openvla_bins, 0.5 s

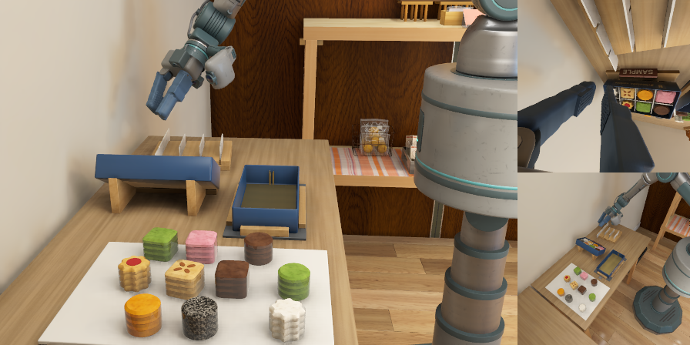R -210 -132 1163, -43 85 -31, 82 23 -53, 15. Base. Camera 416, 0 -94 -35

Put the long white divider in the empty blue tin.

127 126 172 130 64 100 43 128 128 128
